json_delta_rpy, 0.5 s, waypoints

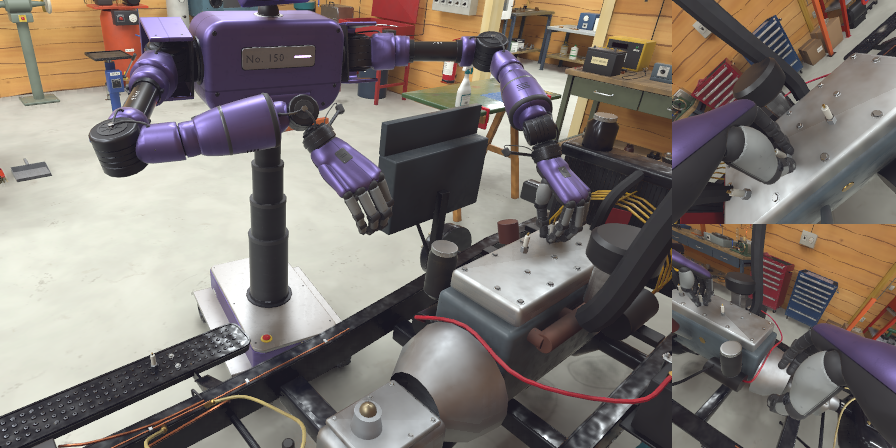R 713 34 1019, -6 31 -95, 96 28 3, 66, tips 26 36 218, 37 128 220, 7 128 219, -22 129 212, -48 132 191. L 859 641 896, 0 0 -100, -100 -6 0, 9, tips 27 -64 217, 37 -97 220, 7 -101 219, -22 -94 213, -49 -98 191. Camera 1799 -674 1677, -77 43 -47, 46 88 5

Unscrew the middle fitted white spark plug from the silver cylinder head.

{"right": {"position": {"x": -0.1, "y": -0.2, "z": -0.2}, "thumb": {"thumb_x": 0.0, "thumb_y": -0.6, "thumb_z": -0.3}, "index": {"index_x": -0.2, "index_y": -0.9, "index_z": 0.2}, "middle": {"middle_x": -0.3, "middle_y": -0.1, "middle_z": 0.3}, "little": {"little_x": 0.0, "little_y": 0.1, "little_z": 0.0}}, "left": {"position": {"x": 3.5, "y": 0.0, "z": 1.0}, "rotation": {"roll": 0.2, "pitch": 0.2, "yaw": 33.2}, "grip": 0.00, "thumb": {"thumb_x": 2.5, "thumb_y": -19.8, "thumb_z": -6.8}, "index": {"index_x": -0.5, "index_y": 11.6, "index_z": -4.6}, "middle": {"middle_x": 0.6, "middle_y": 6.3, "middle_z": -2.7}, "ring": {"ring_x": 0.0, "ring_y": 0.1, "ring_z": 0.0}, "little": {"little_x": 0.0, "little_y": 0.1, "little_z": 0.0}}}
